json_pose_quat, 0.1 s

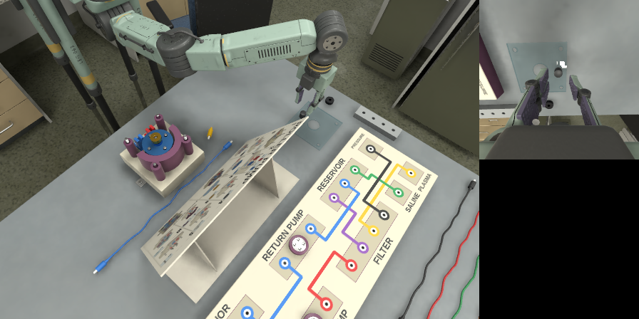R 847 195 81, 0 0 -100, -100 -1 0, 37. Base. Camera 1075 -373 783, -30 37 -88, 74 67 3
{"arm": {"position": [0.847, 0.195, 0.081], "rotation": [0.000, 0.710, -0.705, -0.002], "gripper": 0.037}, "base": [0.000, 0.000, 0.000]}

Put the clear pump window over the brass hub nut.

{"arm": {"position": [0.848, 0.199, 0.072], "rotation": [0.000, 0.718, -0.696, -0.002]}}
